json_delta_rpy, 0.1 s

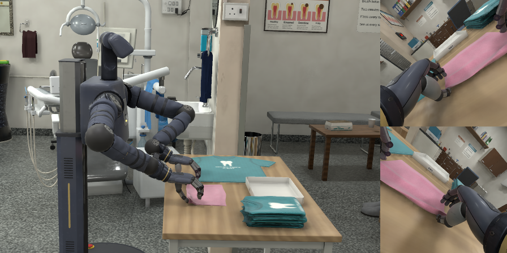R 424 -296 27, 40 4 -91, 91 10 41, 34, tips 15 23 124, 21 71 126, 4 71 125, -13 72 121, -28 74 109. L 420 -79 26, 40 -4 -91, -91 8 -40, 34, tips 15 -22 124, 21 -71 125, 4 -71 125, -13 -71 122, -28 -73 110. Base. Camera 378 -2135 705, 1 98 -21, 100 -1 3

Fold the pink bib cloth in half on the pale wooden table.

{}
